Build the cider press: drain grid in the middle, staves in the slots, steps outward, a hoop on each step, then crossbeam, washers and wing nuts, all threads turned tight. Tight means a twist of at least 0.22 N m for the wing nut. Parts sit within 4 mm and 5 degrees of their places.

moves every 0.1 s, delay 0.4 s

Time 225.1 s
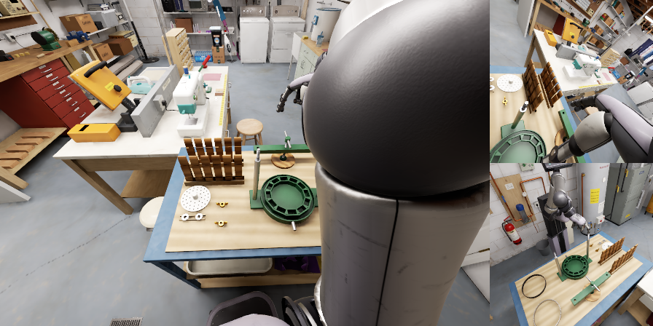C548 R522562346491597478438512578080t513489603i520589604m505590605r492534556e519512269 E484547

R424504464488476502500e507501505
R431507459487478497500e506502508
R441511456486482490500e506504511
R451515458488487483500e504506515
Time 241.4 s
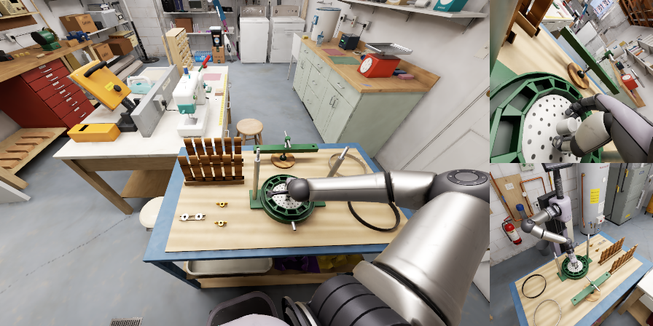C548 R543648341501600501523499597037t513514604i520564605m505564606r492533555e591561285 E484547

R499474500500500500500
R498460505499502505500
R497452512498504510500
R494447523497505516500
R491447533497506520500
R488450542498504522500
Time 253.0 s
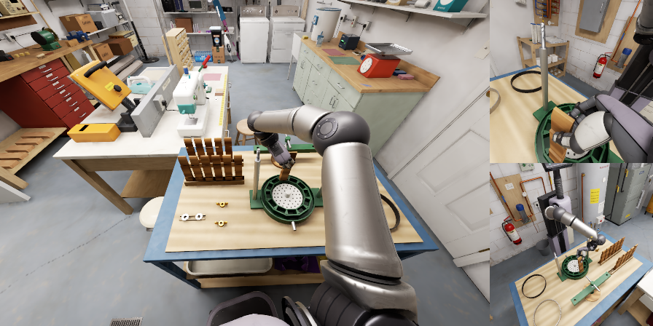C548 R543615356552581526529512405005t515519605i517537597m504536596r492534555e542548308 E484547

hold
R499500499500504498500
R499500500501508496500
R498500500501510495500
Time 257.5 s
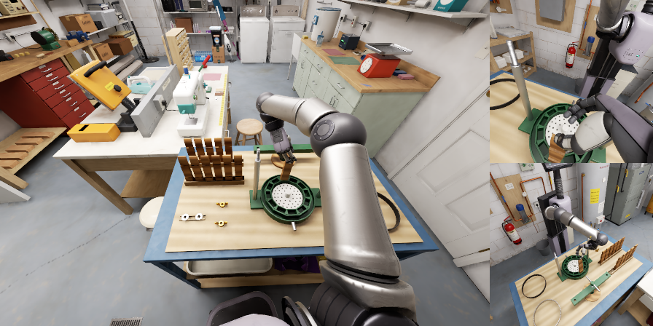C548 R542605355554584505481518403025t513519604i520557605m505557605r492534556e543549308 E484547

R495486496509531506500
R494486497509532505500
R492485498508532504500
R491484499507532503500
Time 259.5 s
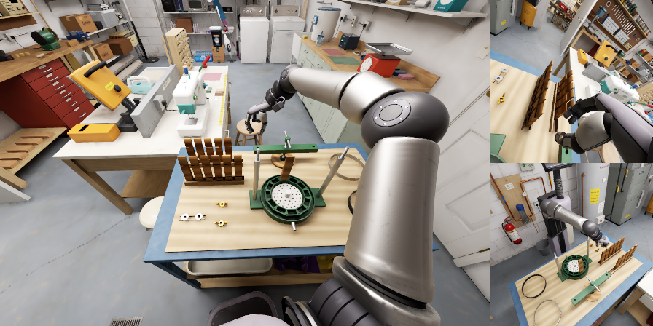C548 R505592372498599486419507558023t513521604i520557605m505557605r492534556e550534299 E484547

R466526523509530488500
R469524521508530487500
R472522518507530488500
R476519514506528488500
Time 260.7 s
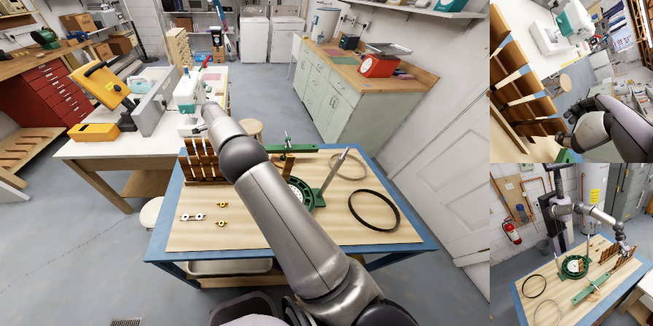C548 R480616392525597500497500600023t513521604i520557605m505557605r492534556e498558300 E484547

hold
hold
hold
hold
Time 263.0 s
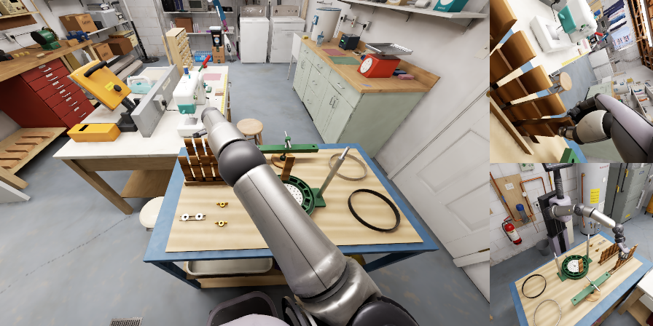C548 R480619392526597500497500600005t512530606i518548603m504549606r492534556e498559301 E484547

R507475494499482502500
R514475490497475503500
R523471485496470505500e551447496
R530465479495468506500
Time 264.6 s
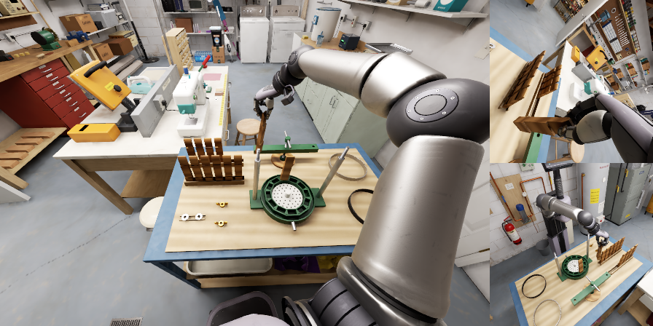C548 R521576374508599513408502540005t512530606i518548603m504548606r492534556e561530291 E484547

R552503490509468504500
R548510488507467503500
R542519485504467502500
R535526482502467501500
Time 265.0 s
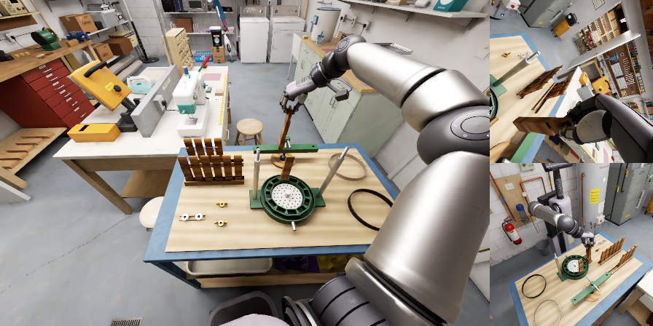C548 R541572371497597525400496503005t512530606i518548603m504548606r492534556e574539290 E484547

R527534479501467498500
R519540477500466496500
R510544477499466495500
R501546479499467494500
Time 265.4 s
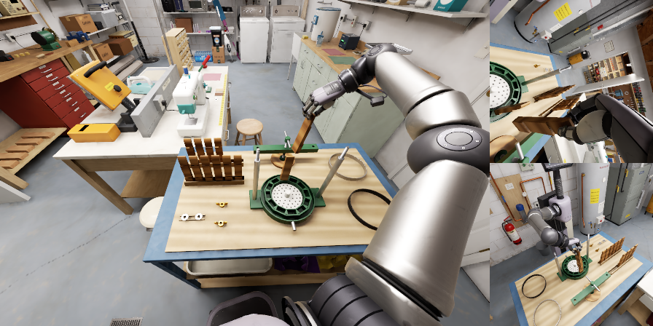C548 R556577367482594528407493464005t512530606i518548603m504548606r492534556e576547294 E484547

R490545484499468494500
R482542488500470495500
R479533494500478497500
R480524498500487498500
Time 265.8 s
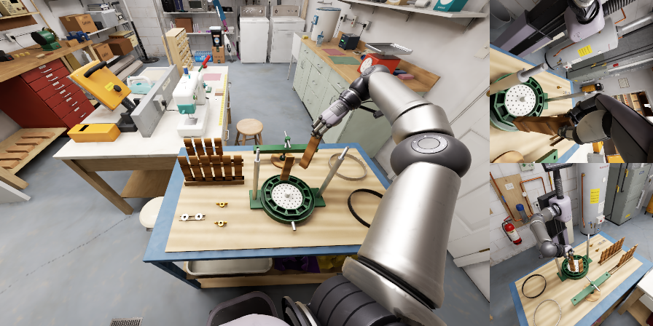C548 R561592360477595519428497430005t512530606i518548603m504548606r492534556e575553297 E484547

R487512499500494499500
R493505499
hold
hold
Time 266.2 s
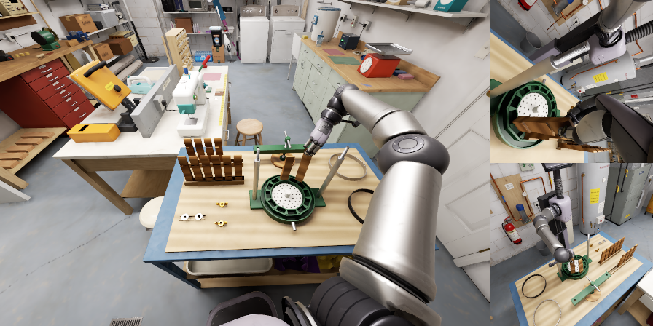C548 R556605357477597512451499413005t512530606i518548603m504548606r492534556e572555300 E484547

hold
hold
hold
hold
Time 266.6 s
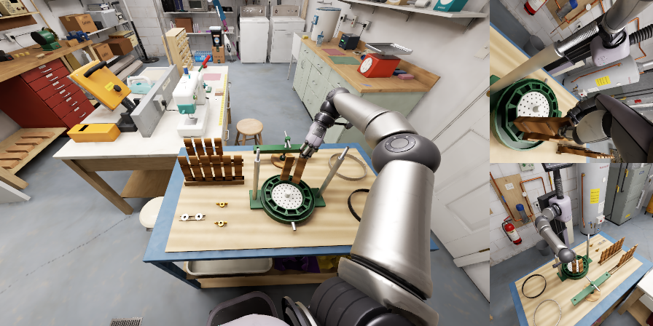C548 R554607357477597512453500412005t512530606i518548603m504548606r492534556e571555301 E484547

R498498499
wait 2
R496500498505502500500
R493502497508504499500
R493502497508503499500
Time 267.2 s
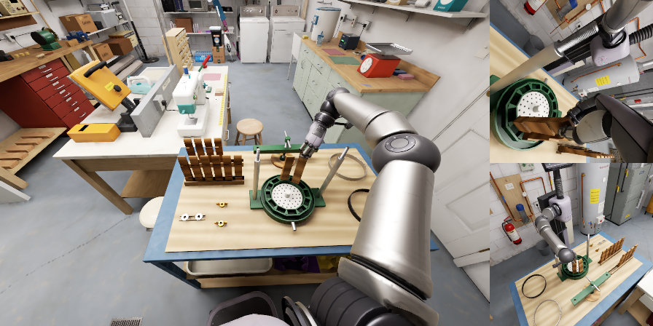C548 R554607357477597512453500412005t512530606i518548603m504548606r492534556e571555301 E484547

R495502497
R497504499
R499506500
R499510499
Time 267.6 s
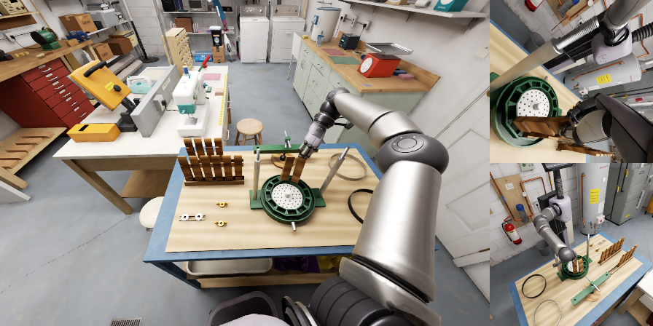C548 R553607357478596518451505413005t512530606i518548603m504548606r492534556e575553298 E484547

R499512498
R499514497
R499514498
R499510499
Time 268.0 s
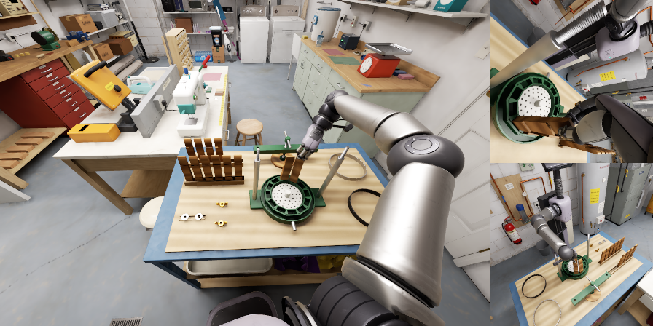C548 R552609357479596520450507413005t512530606i518548603m504548606r492534556e575554298 E484547

hold
hold
hold
Rt499495500i499503500m500504500
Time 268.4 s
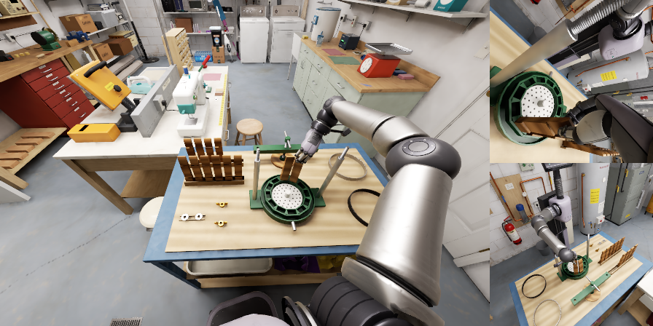C548 R552614357478596520450507413005t512530606i518548603m504548606r492534556e576555298 E484547

Rt500498499
Rt500497499i499503500
Rt501497499i499503500m500504500
Rt498493500i500503500m500504500
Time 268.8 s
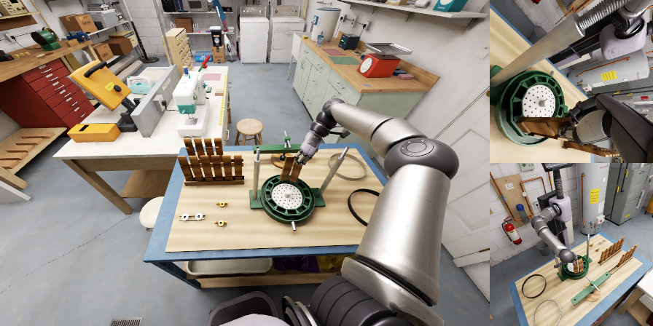C548 R552615357478596520450507413008t512528606i517549603m504549606r492534556e576555298 E484547

Ri501506501
Rt498497500m500503500
Ri501502501m500502499
hold
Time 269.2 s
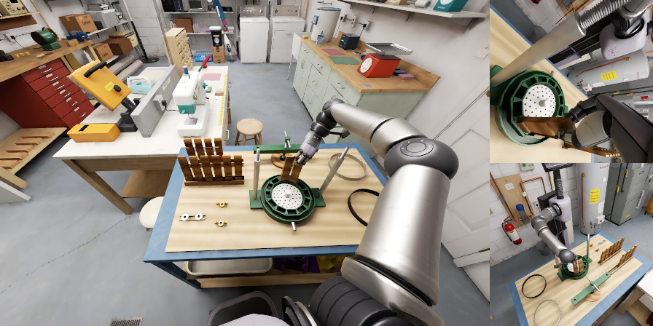C548 R552615357478596520450507413015t512525605i516552603m504554606r492534556e576555298 E484547

Ri500499501
Ri500500501
hold
Ri500501500
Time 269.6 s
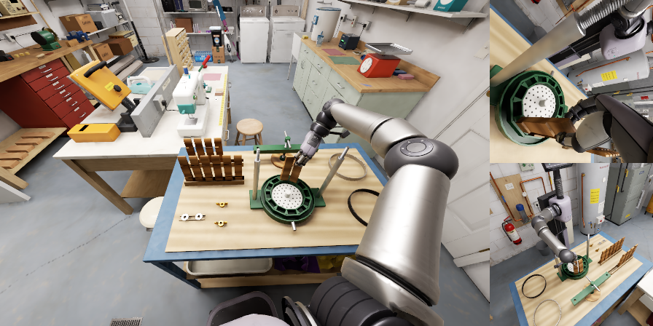C548 R552615357478596520450507413021t511522605i518556604m504557605r492534556e576555298 E484547

Ri500501500
hold
R499491499
R499480499
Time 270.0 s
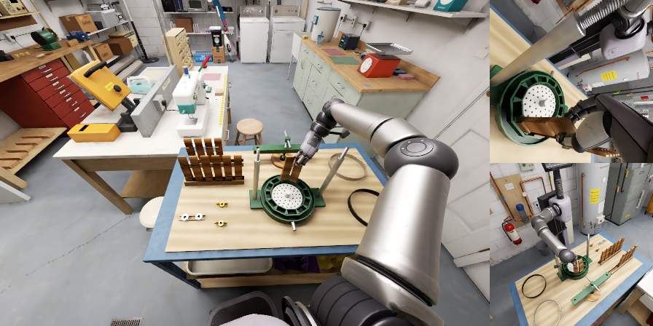C548 R552615357478596520450507413022t510522605i518556605m504557605r492534556e576555298 E484547

R498474499500506499500
R495478500499514499500
R490483502498523498500
R484485504497528498500
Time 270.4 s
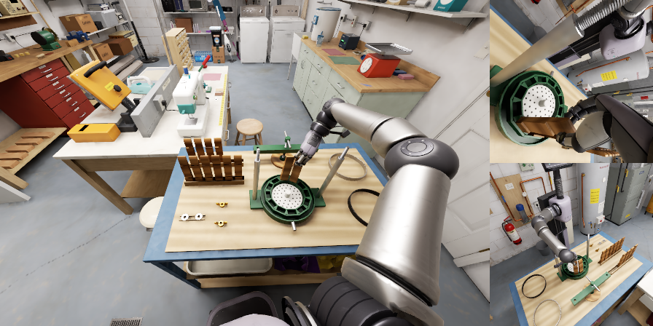C548 R552611357478596520450507414022t510522605i518557605m504557605r492534556e575555298 E484547

R475483508497532497500
R468482510496533497500
R462480513496533498500
R458480515495533498500
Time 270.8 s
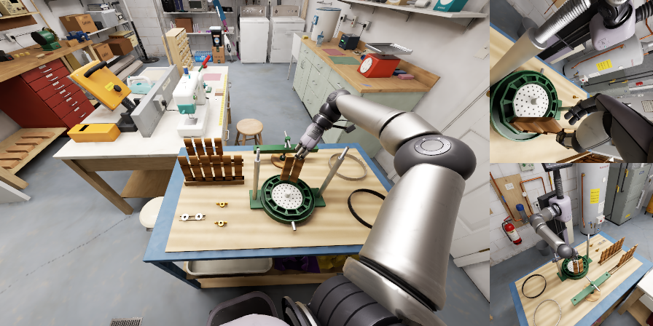C548 R549606358485596522433507426022t510522605i518557605m504557605r492534556e577551295 E484547

R455480517496533499500
R453482518496533499500
R453485518497533500500
R454489518497533501500
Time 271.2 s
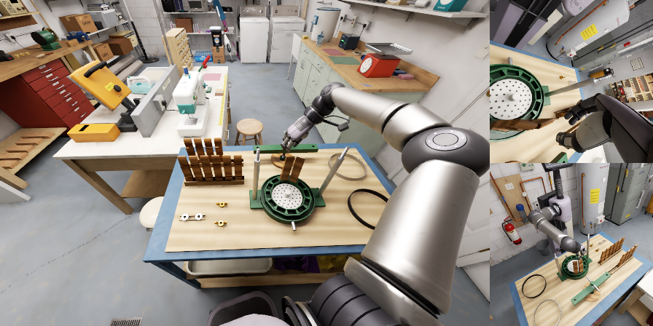C548 R536599363499598520408506462022t510522605i518557605m504557605r492534556e574545294 E484547

R455494517497534501500
R456499517498534502500
R457505518499534502500
R457509518499533502500
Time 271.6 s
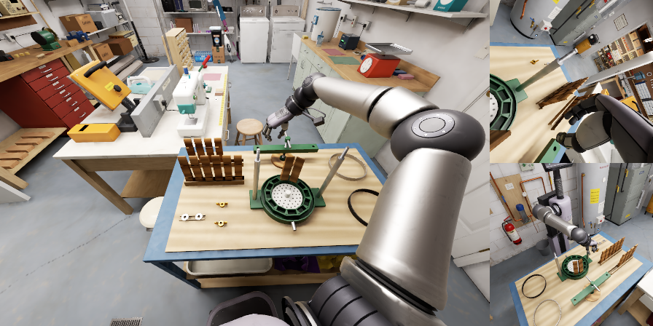C548 R522594368505599515400506496022t510522605i518557605m504557605r492534556e565539296 E484547

R456513518499533502500
R455515518499533503500
R455517519499533503500
R455518519499534503500
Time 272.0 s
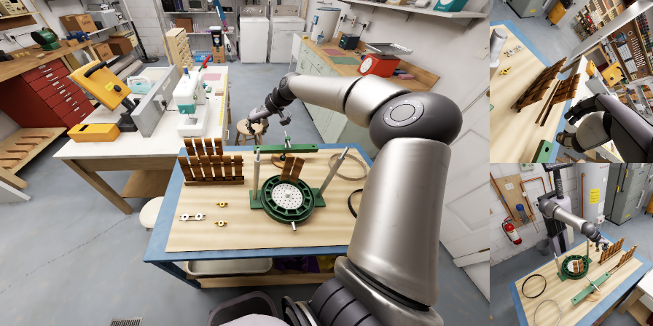C548 R508596375509599510407505536022t510522605i518557605m504557605r492534556e553534298 E484547

R456518519499534504500
R456518518500534504500
R457517517500533504500
R460517516500533504500
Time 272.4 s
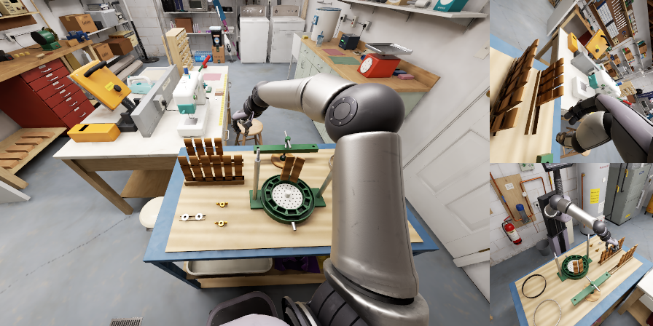C548 R493602382509600504428504569022t510522605i518557605m504557605r492534556e535534300 E484547

R464515514500533505500
R470514511501532505500
R479513507501526504500
R488514503501519502500
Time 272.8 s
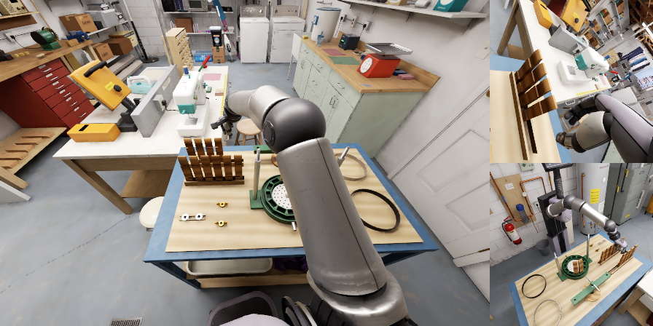C548 R478608388505600500461502592022t510522605i518557605m504557605r492534556e513542301 E484547

R495516500501511501500
R499519499
R500516499
R501510499
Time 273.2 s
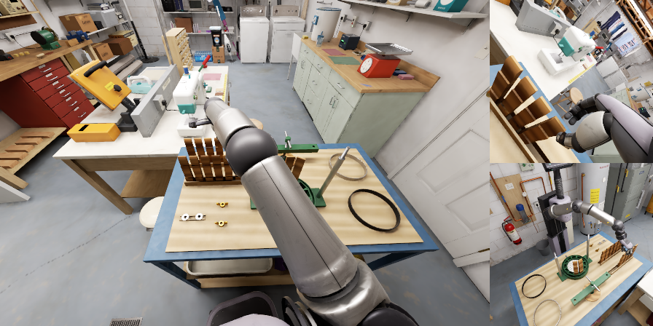C548 R470614391501600499494501600022t510522605i518557605m504557605r492534556e501554301 E484547

hold
hold
hold
hold
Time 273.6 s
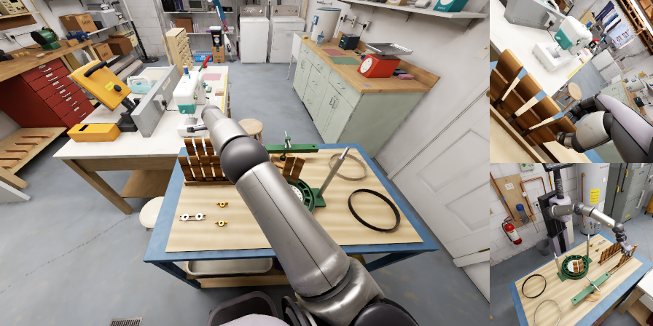C548 R469619391500600500497500600022t510522605i518557605m504557605r492534556e500557301 E484547

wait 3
Rt500508500i501497500m500496501
Rt500507500i501493498
Rt500508500
Rt501507499i500493498m500496500
Ri499495499m500496500
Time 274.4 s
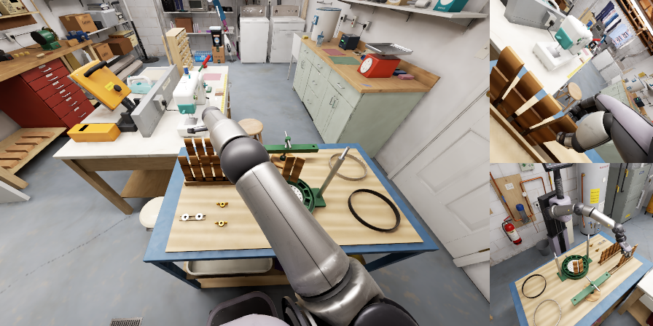C548 R470619391500600500497500600018t510525605i518555605m504555606r492534556e500557301 E484547

Rt501506499i499495499m500495499
Rt502509498i499495499m500495499
Rt502512497i499494498m499495499
Rt503514496m499495498
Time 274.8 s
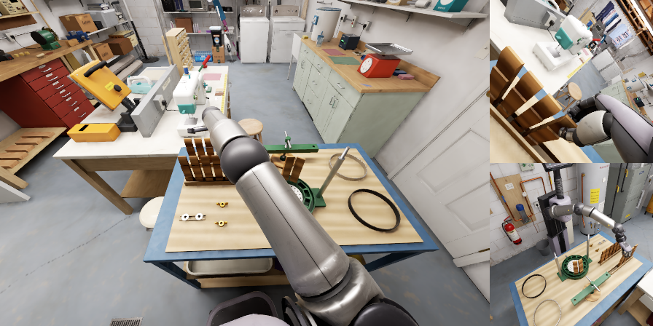C548 R470619391500600500497500600007t511530605i518550603m504552606r492534556e500557301 E484547

Rm500494498
Ri500493497
hold
hold
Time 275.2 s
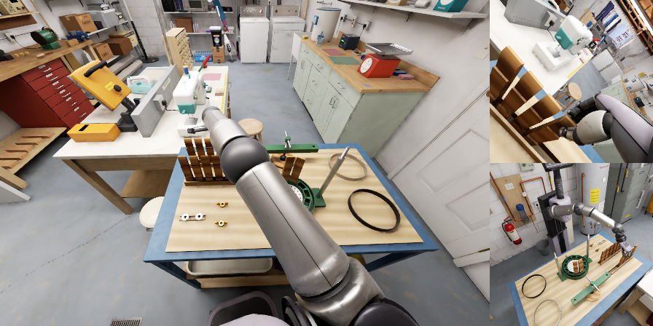C548 R470619391500600500497500600006t511531605i517549604m502550607r492534556e500557301 E484547

R500487499
R500475498500499500500
R502463498500495500500
R505458496500490500500
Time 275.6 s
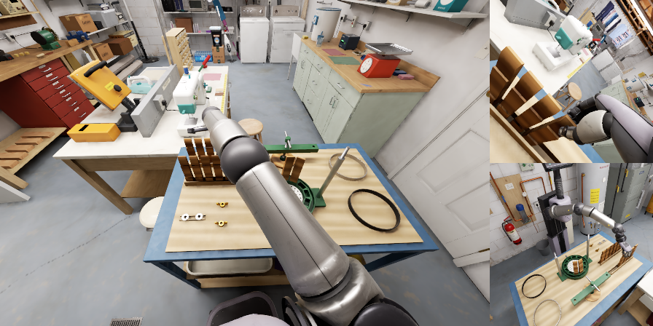C548 R470619391500600500497500600005t511531605i518549604m503550607r492534556e500557301 E484547

R515452493499481500500
R525447488499474500500
R536446482498470500500
R542449478498470500500
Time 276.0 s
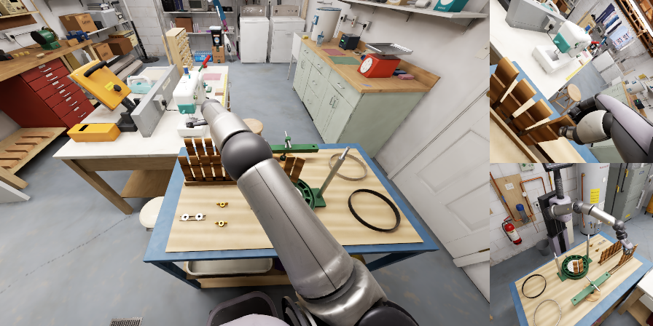C548 R470610391500600500492500600005t511531605i518549603m503549607r492534556e502552300 E484547

R547454475498470500500
R550459474497471501500
R552464472496471502500
R554468471494472503500
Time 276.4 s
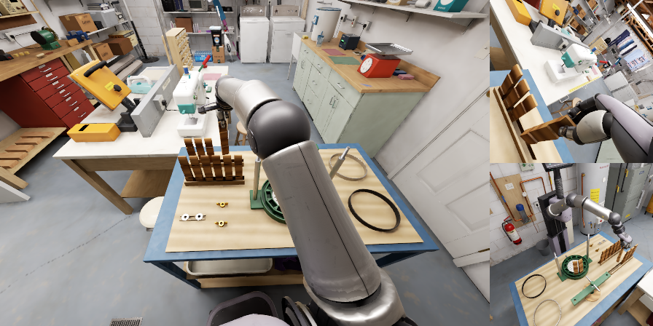C548 R483590385501600498457502590005t511531605i518549603m503549607r492534556e517535297 E484547

R556473469493472504500
R558478468491471505500
R560486467489471505500
R560493467488470504500
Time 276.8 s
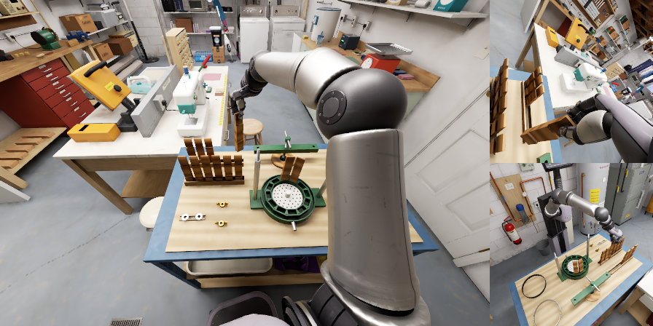C548 R501578376499600494429504570005t511531605i518549603m503549607r492534556e539527294 E484547

R560501468489470503500
R559508468491470502500
R559517469495470501500
R558523470498470501500
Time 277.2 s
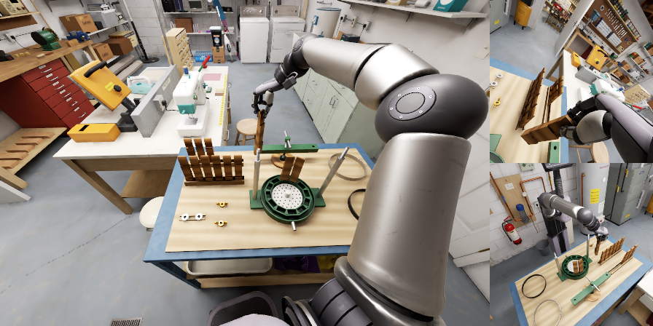C548 R518573366497599483411505545005t511531605i518549603m503549607r492534556e556530293 E484547

R557530472503470501500
R554536475507470501500
R550541478510469503500
R544545482512469504500
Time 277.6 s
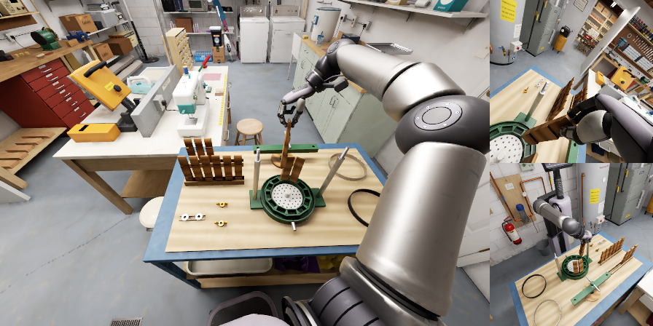C548 R539577355502597477401504510005t511531605i518549603m503549607r492534556e567536293 E484547

R534546489512470506500
R522546495511472506500
R507538502507479504500
R495528507504487502500
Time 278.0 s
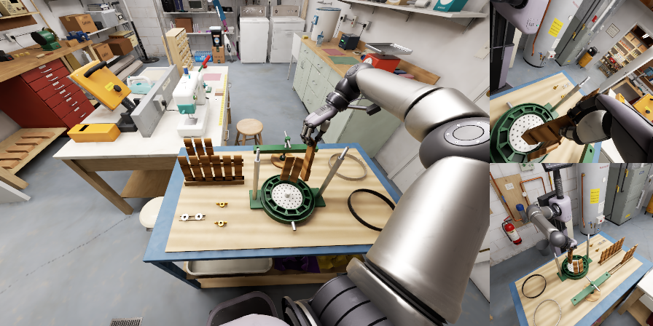C548 R557591348504599489404501473005t511531605i518549603m503549607r492534556e578542289 E484547

R491515506
R493506503
hold
hold
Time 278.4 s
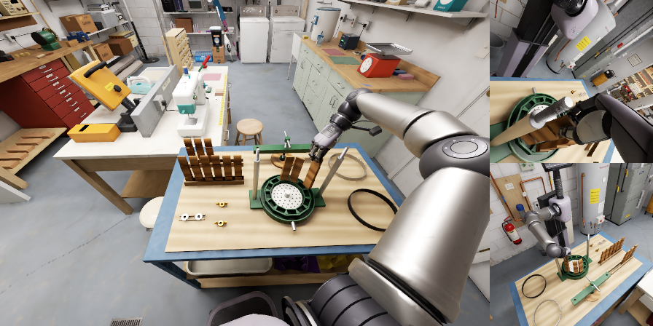C548 R562605348500600499414500449005t511531605i518549603m503549607r492534556e580549291 E484547

hold
hold
hold
hold
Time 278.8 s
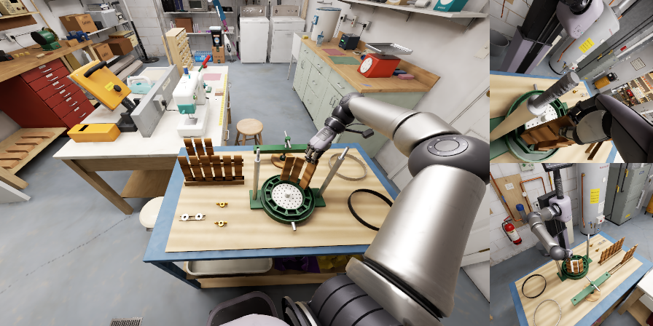C548 R560607350500600500415500447005t511531605i518549603m503549607r492534556e579549293 E484547

R499498499
hold
hold
R495500501502500499500
R493502503503500498500
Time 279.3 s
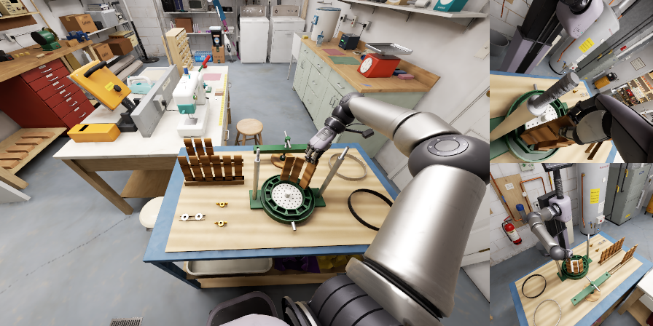C548 R560607350500600500415500447005t511531605i518549603m503549607r492534556e579549292 E484547

R493503503
R496503501
R498504500
R499506499
R499510499
